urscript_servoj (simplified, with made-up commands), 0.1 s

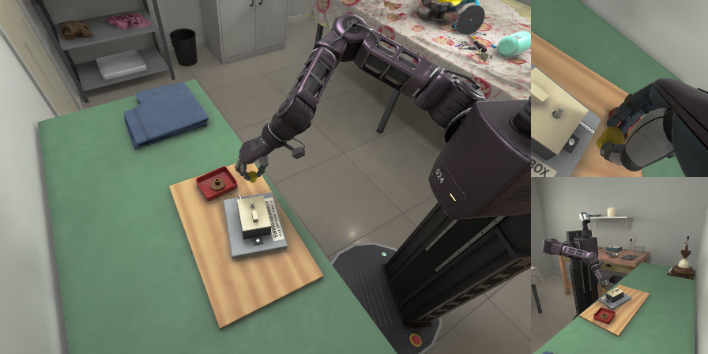R joints 111 41 -119 105 -115 53 -111, 560 -126 143, 2 0 -100, 99 12 2, 16, tips 13 24 104, 20 52 105, 5 54 105, -9 34 48, -18 34 44. Torso joints 646. Camera 588 368 738, -8 -63 -77, -100 9 3
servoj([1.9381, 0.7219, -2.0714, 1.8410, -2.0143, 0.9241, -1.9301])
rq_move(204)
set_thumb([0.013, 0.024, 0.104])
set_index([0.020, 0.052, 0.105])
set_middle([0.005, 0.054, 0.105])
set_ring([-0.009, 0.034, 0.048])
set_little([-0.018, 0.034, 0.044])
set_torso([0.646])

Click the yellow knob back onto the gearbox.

servoj([1.9177, 0.5974, -2.0342, 1.8041, -2.0097, 0.9697, -1.8576])
rq_move(252)
set_thumb([0.014, 0.038, 0.100])
set_index([0.019, 0.044, 0.103])
set_middle([0.005, 0.047, 0.102])
set_ring([-0.008, 0.034, 0.048])
set_little([-0.017, 0.034, 0.044])
